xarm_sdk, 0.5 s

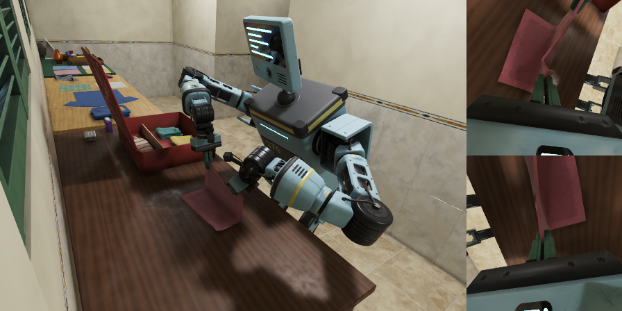R 424 -75 121, -5 17 -98, 100 1 -5, 3. L 423 117 121, -4 -57 -82, -95 -23 21, 4. Base. Camera 886 762 654, -51 -74 -45, -84 54 6
right.set_servo_cartesian([424.4, -74.8, 121.3, -177.4, -9.8, 90.3])
right.set_gripper_position(24)
left.set_servo_cartesian([423.0, 116.8, 120.7, 165.7, -32.2, -68.8])
left.set_gripper_position(34)
base.move(0.0, 0.0, 0.0)

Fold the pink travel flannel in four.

right.set_servo_cartesian([442.6, -75.4, 97.8, -167.5, -9.8, 89.0])
right.set_gripper_position(10)
left.set_servo_cartesian([441.5, 118.6, 97.4, 151.7, -22.3, -49.2])
left.set_gripper_position(29)
base.move(0.0, -0.1, 0.0)
